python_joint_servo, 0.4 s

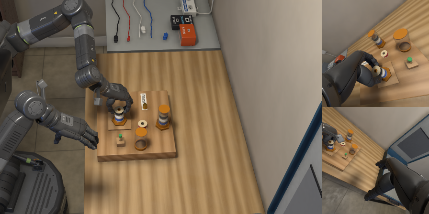R joints 136 59 -81 109 -85 93 -137, 460 -243 307, 0 0 -100, 99 17 0, 96, tips 15 -12 123, 21 106 124, 4 106 125, -13 107 122, -28 104 102. L joints 128 19 -109 101 77 -83 101, 548 53 120, 0 2 -100, -94 -34 -1, 33, tips 15 -22 124, 24 -69 126, 6 -70 126, -10 -43 56, -22 -42 51. Torso joints 167. Camera 747 -1055 1467, -2 65 -76, 99 10 5
right.servo_j([2.369, 1.022, -1.409, 1.896, -1.476, 1.623, -2.398])
right.gripper.move(0.096)
right.move_thumb(0.015, -0.012, 0.123)
right.move_index(0.021, 0.106, 0.124)
right.move_middle(0.004, 0.106, 0.125)
right.move_ring(-0.013, 0.107, 0.122)
right.move_little(-0.028, 0.104, 0.102)
left.servo_j([2.235, 0.329, -1.899, 1.759, 1.337, -1.451, 1.769])
left.gripper.move(0.033)
left.move_thumb(0.015, -0.022, 0.124)
left.move_index(0.024, -0.069, 0.126)
left.move_middle(0.006, -0.070, 0.126)
left.move_ring(-0.010, -0.043, 0.056)
left.move_little(-0.022, -0.042, 0.051)
torso.move(0.167)

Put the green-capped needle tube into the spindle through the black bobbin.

left.gripper.move(0.043)
left.move_thumb(0.015, -0.018, 0.124)
left.move_index(0.024, -0.076, 0.126)
left.move_middle(0.006, -0.076, 0.126)
left.move_ring(-0.010, -0.040, 0.062)
left.move_little(-0.021, -0.040, 0.056)
